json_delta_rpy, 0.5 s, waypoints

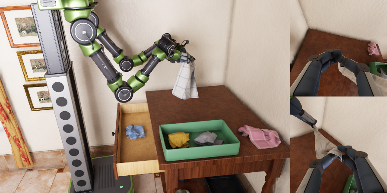R 654 -54 1142, 86 25 -44, 46 -76 46, 0, tips 0 -4 145, 12 6 148, -12 0 146. L 758 128 1084, 73 -19 -66, -8 -98 19, 0, tips 0 -1 139, 12 -1 142, -12 -8 145. Base. Camera 212 -1309 1542, 12 89 -43, 99 -16 -5

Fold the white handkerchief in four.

{"right": {"position": {"x": 2.1, "y": -0.2, "z": 10.2}, "rotation": {"roll": 0.5, "pitch": 3.1, "yaw": -1.0}, "thumb": {"thumb_x": 0.0, "thumb_y": 30.8, "thumb_z": -21.1}, "index": {"index_x": 0.0, "index_y": -27.7, "index_z": -16.0}, "middle": {"middle_x": 0.0, "middle_y": -22.8, "middle_z": -13.7}}, "left": {"position": {"x": 0.6, "y": 0.9, "z": -7.3}, "rotation": {"roll": 0.5, "pitch": -0.4, "yaw": -1.0}, "thumb": {"thumb_x": 0.0, "thumb_y": -15.8, "thumb_z": -10.0}, "index": {"index_x": 0.0, "index_y": 14.4, "index_z": -8.0}, "middle": {"middle_x": 0.0, "middle_y": 20.5, "middle_z": -11.4}}, "base": {"forward": 0.1, "left": 0.0, "turn_left": 0.0}}
